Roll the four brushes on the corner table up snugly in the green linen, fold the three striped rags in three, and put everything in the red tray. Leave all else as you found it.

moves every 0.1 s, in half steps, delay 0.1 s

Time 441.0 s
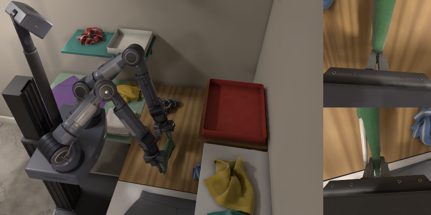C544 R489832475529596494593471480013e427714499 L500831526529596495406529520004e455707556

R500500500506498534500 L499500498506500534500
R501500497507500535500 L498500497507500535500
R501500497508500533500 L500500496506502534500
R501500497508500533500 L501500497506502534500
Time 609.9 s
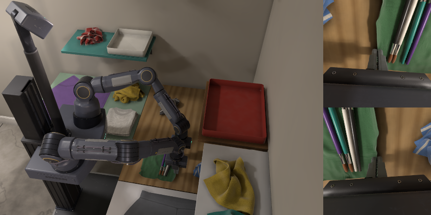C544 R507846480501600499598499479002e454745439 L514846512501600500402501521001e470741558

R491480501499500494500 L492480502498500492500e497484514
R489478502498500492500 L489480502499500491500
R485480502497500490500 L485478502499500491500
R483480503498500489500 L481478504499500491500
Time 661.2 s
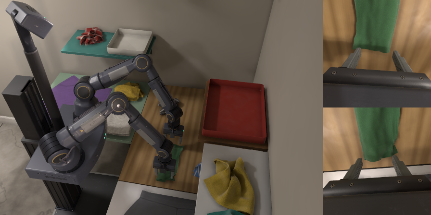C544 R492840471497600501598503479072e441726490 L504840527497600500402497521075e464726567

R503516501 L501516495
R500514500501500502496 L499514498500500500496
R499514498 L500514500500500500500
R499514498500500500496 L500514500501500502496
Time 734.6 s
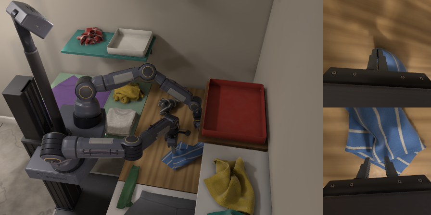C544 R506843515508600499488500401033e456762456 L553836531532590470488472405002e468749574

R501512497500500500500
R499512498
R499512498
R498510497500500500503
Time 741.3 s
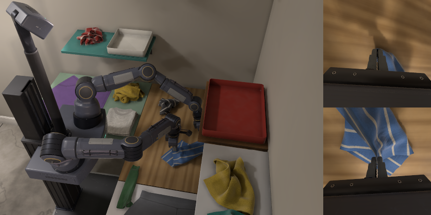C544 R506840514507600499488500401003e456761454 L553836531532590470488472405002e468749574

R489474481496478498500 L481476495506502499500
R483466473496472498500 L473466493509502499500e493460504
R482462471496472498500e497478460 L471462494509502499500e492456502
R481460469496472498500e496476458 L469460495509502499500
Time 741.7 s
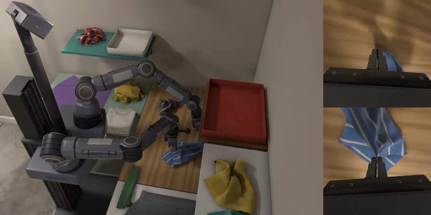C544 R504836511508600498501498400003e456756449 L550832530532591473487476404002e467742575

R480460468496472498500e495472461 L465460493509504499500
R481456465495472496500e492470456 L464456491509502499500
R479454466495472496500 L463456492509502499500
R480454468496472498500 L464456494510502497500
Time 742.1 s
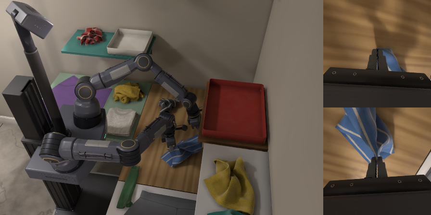C544 R501827504511599497522495403003e455750440 L543824529533592478486482403002e464730574

R481456469496472498500 L463458492508502498500
R481456469493472497500 L461458493507502500500
R482456466493470497500 L458458493508502502500
R480454468493468497500e485472467 L454458493507502500500
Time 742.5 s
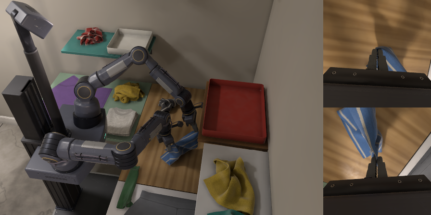C544 R497818497515599496542491410003e452743432 L536815528534593483484488402002e459718573

R481454465493470497500e483476464 L451458492505504501500
R481452465493470497500e482472466 L448456492505504501500
R481452465491470496500e479470466 L446456493507502503500
R480452468491470496500 L445458494507502503500
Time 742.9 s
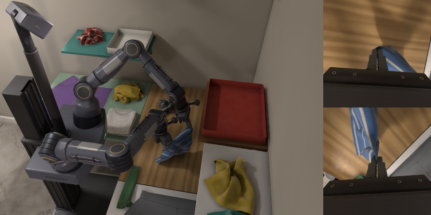C544 R493808490518598495561485422003e448736424 L526806527533594487482492402002e453708572

R481454469493470497500 L447460494505502501500
R484454470493468497500 L450458495505502501500
R486458473492468495500 L453460496505502501500
R488460477491470496500 L458464497505502501500
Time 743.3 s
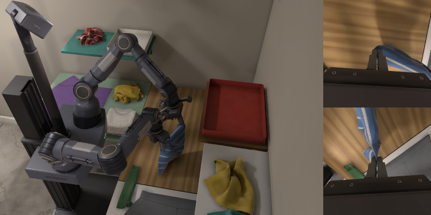C544 R490798484522597495576480439003e443730417 L515798525531594490481496402002e445698571

R491464482492472498500e484486482 L464466498507502500500
R495468484493476497500 L468468501505502501500
R496468486493482497500 L473470502
R495470489495488499500 L477472505
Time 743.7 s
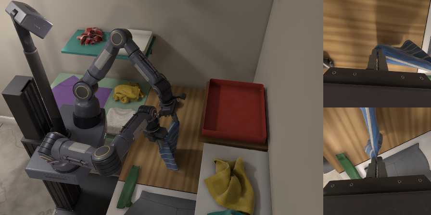C544 R489791480526597495587475457003e439725413 L507790524531595493479500402002e438692571

R495472491495488499500 L478474506
R497474490495488499500 L478474506
R497476490495488499500 L480476505
R497476490496488498500 L481476504
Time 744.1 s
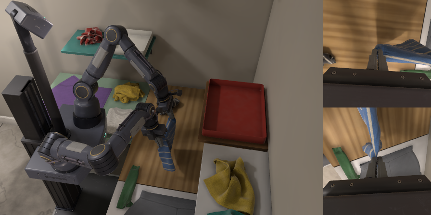C544 R488785478527596494590472467003e437722412 L502785525530595493479499402002e433689573

R497478490495488499500 L484478505
R498480492495488499500e495498496 L484480505
R498484492495488499500 L487484506
R498490492 L492490507
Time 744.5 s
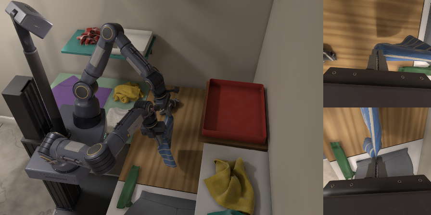C544 R488780477529595494593470477003e435720411 L498780525530595493479499402002e428686574

R499496494497498499500
hold
hold
hold
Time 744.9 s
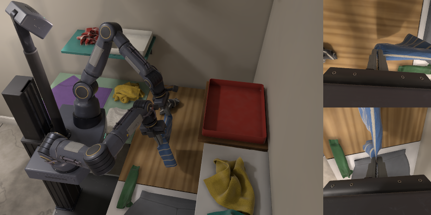C544 R488779477530595494593469481003e434720410 L497779525530595493479499402002e427686574

hold
hold
hold
hold
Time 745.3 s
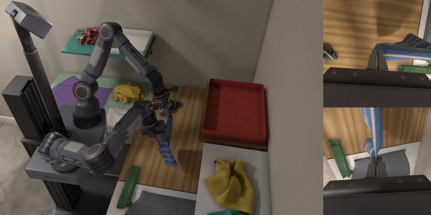C544 R488779477530595494593469481003e434720410 L497779525530595493479499402002e427686574

hold
hold
hold
hold
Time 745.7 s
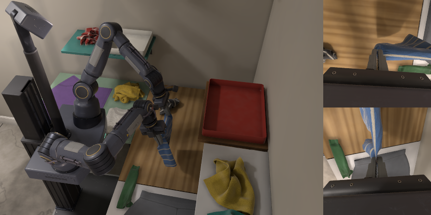C544 R488779477530595494593469481003e434720410 L497779525530595493479499402002e427686574

hold
hold
hold
hold
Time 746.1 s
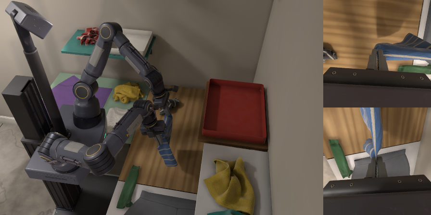C544 R488779477530595494593469481003e434720410 L497779525530595493479499402002e427686574

hold
hold
hold
hold
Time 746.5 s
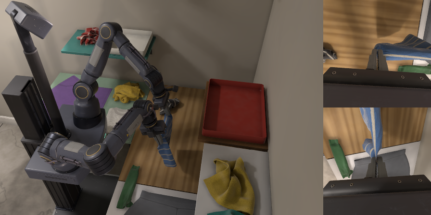C544 R488779477530595494593469481003e434720410 L497779525530595493479499402002e427686574

hold
hold
hold
hold
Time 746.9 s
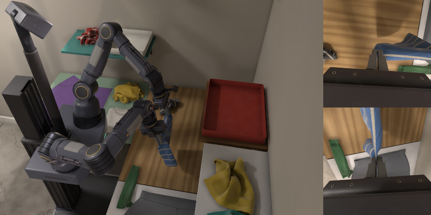C544 R488779477530595494593469481003e434720410 L497779525530595493479499402002e427686574

hold
hold
hold
hold
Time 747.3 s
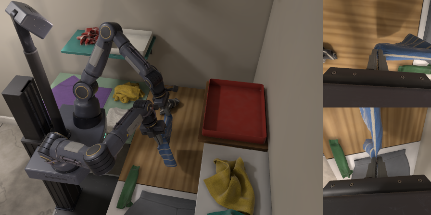C544 R488779477530595494593469481003e434720410 L497779525530595493479499402002e427686574

hold
R498500497498502492500 L500500504
R497500499496502486500 L499500503
R497500499495502484500
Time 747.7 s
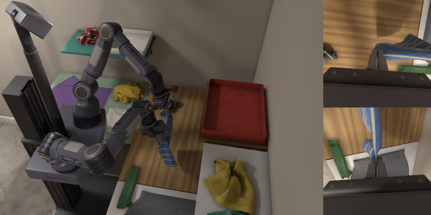C544 R488779477533594494592466481003e434719410 L498779525530595493479499402002e427686574

R500498500495502484500 L499500503
R500500500497502483500 L500500500
R498500501497502483500
R498500501495502484500 L500500500
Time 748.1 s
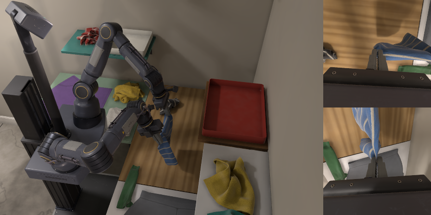C544 R488779477544589491588455482003e433717411 L497779524530595493479500402002e427686574

R499500503495502484500 L498500501
R499500503498500489500 L498500501
R498498501500500496500e503506498
hold
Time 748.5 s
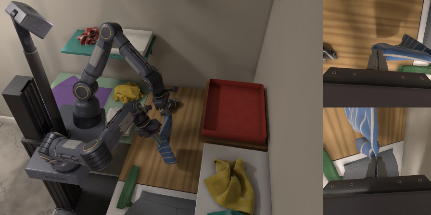C544 R488779478552585489583447483003e432715412 L497779524530595494479500402002e427686573

hold
hold
hold
hold
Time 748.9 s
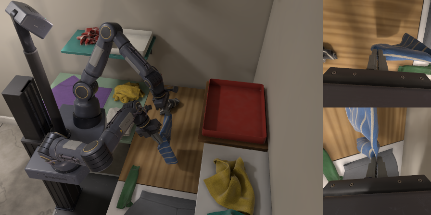C544 R488779478552585489583447483003e433716411 L497779524530595494479500402002e427686573

hold
hold
hold
hold
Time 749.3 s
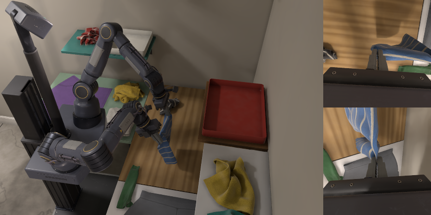C544 R488779478552585489583447483003e433716411 L497779524530595494479500402002e427686573

L498498501502510499500
L497498499503522498500
L497498499506526499500
L498498501506526499500
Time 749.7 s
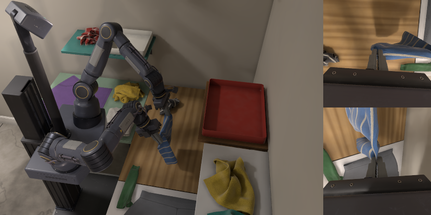C544 R488779478552585489583447483003e433716411 L497779524530595492469502405002e427686574

L498498501506524499500e506508513
L498498501505526497500
L498500501505526497500
L498500501506526499500
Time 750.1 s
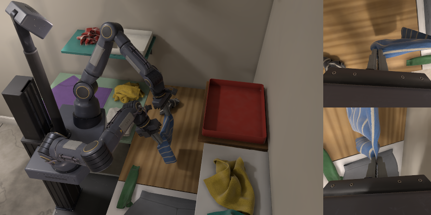C544 R488779478552585489583447483003e433716411 L497779524530595490452506412002e428687576

L498500501506526499500
L499498503506524499500
L498498504504514500500
hold
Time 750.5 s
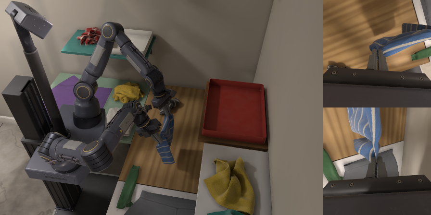C544 R488779478552585489583447483003e433716411 L498779524529595488438509422002e428688578

hold
hold
hold
hold
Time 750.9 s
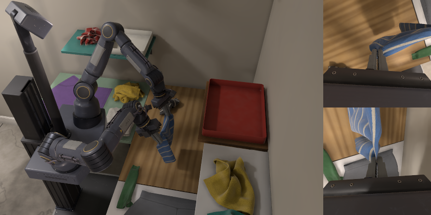C544 R488779478552585489583447483003e433716411 L497779524529595488437509423002e428688578

hold
hold
hold
hold
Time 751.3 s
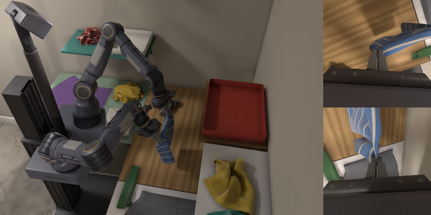C544 R488779478552585489583447483003e433716411 L497779524529595488437509423002e428688578

hold
hold
hold
hold
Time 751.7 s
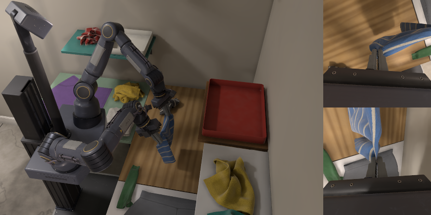C544 R488779478552585489583447483003e433716411 L497779524529595488437509423002e428688578

hold
hold
hold
hold
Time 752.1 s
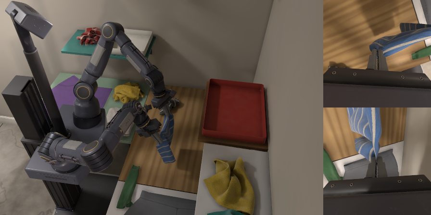C544 R488779478552585489583447483003e433716411 L497779524529595488437509423002e428688578

hold
hold
hold
R486500499499502503500 L485502507500494500500
R473502505500502504500 L472502512501486502500
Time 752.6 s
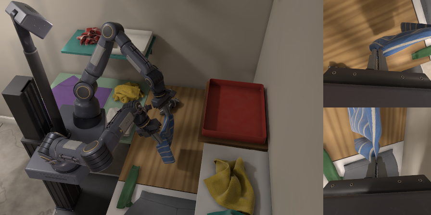C544 R488779478551585489583447483003e433716411 L497779524529595488438509422002e428688578

R461502509500500507500 L461502517501484502500
R457504510500500507500 L457502517499484503500
R453504512501500509500 L455504518499482503500
R453504512501500509500e501500502 L455506518499482503500
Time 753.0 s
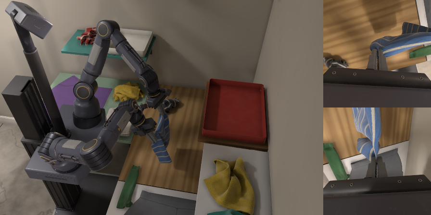C544 R480780481547588490586452482003e432715412 L489780526528595490447507416002e423685578

R455506511500500507500e503502501 L455506515499482503500
R459506509501502506500 L457506514499482503500
R465506507502502508500 L465504512499482503500
R471506506501500509500 L473506509499484503500
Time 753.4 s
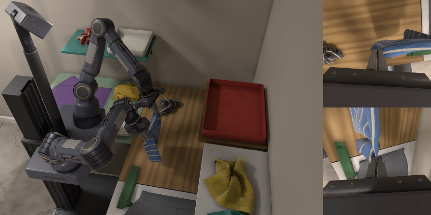C544 R471781483543590491588457481003e432714413 L481781529528596493458505410002e417683579

R479508504502500511500 L481508507499484503500
R483510503503500512500 L483510506498484504500
R487512501503500512500 L486510504498484504500
R489514502503500512500 L490512503498484504500
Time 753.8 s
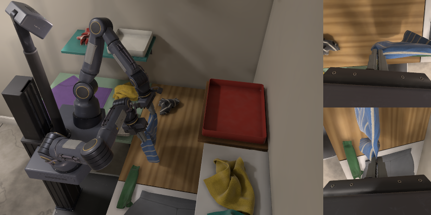C544 R468783484535593493591464481003e433715413 L477783530526596494468503405002e415682578

R491514501503500512500 L492514502498484504500
R495516499502500511500 L496516500498486504500
R502518496502500511500 L502518499497490502500
R512520497502500511500e514526496 L512518497
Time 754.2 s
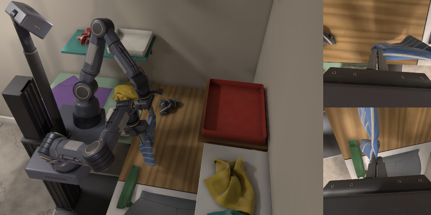C544 R467787484527596494594472480003e434717412 L476787530524597495478500402002e417682578

R523520495502500511500e517530497 L523520495500500500500
R531522493501500509500e515528498 L531522493
R534522491502500508500e513528499 L534522491
R534524491501500506500 L534524491
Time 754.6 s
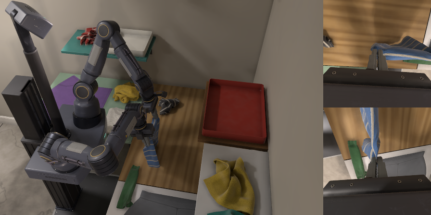C544 R472792483520598495596480480003e437723412 L482792529523597495479500402002e424685576

R534526491500500504500 L535526493
R533526492500500500500 L532526495501500497500
R531528493 L531526493
R531530493 L531528493
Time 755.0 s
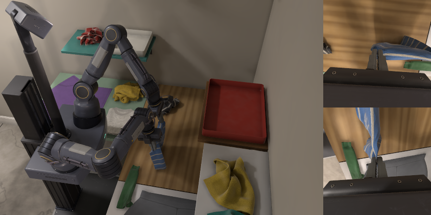C544 R480797481517598496596482480003e440728412 L489797528524597495479500402002e432689574

R533530492498500497500e513530502 L533530492498500497500
R533532492e512526504 L534532494
R533532492e510522505 L534532494
R533532492501500497500e509524504 L534532494501500497500
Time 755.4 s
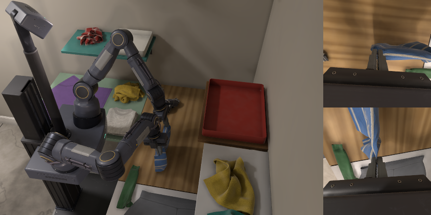C544 R487805480518598495596481480003e442733413 L497804526525597494479500402002e440694571

R533532492e510526505 L533534492
R532534490e510526505 L532532490501500497500
R533534492499500498500e511528507 L533532492
R533532492 L534532494
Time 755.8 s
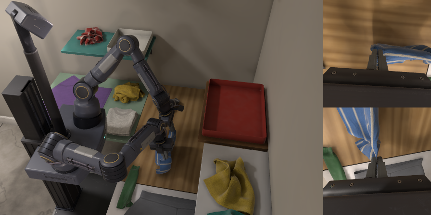C544 R495812478519598496596480480003e444738414 L504812524527596494479500402002e447700568

R534532494 L534534494e534540494
R534534494 L534534494
R533534492 L534534494499500498500
R534534491 L533534492
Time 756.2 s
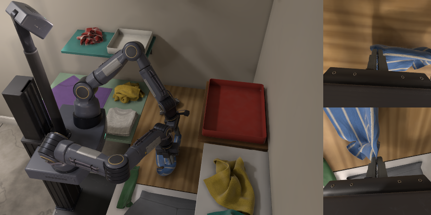C544 R502820477520598495596480480003e447744416 L512819523527596494479500402002e454708566

R533534492 L533534492
R533534492 L534534494
R531532493 L531532493
R529530494e508534514 L529530494
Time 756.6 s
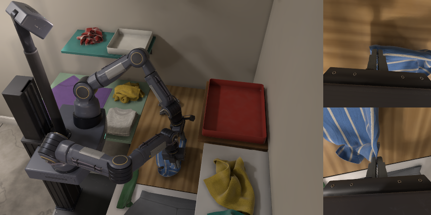C544 R510827475520598495596480480003e449749419 L519827521527596494479500402002e460716563

R526530493 L529528494
R527530491500500500500 L526530493501500502500
R528530492 L526530493
R526528493501500502500 L526528493
